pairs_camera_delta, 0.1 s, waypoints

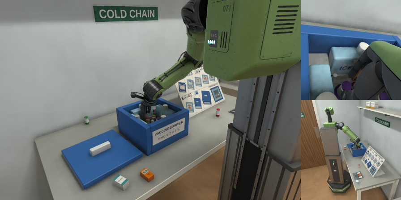R -41 92 960, -17 91 37, -4 -39 92, 17, tips 15 24 125, 15 69 126, 6 44 68, -10 42 60. Base. Camera 548, -4 -92 -39

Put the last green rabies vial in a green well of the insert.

position x=+4 y=-12 z=-8 rotation rx=-0.8 ry=+0.1 rz=-0.1 grip=+3 thumb thumb_x=+0 thumb_y=-2 thumb_z=+0 index index_x=+0 index_y=+3 index_z=+0 middle middle_x=+0 middle_y=+1 middle_z=+2 ring ring_x=+0 ring_y=-1 ring_z=+3 | base forward=+0 left=+0 turn_left=+0.0
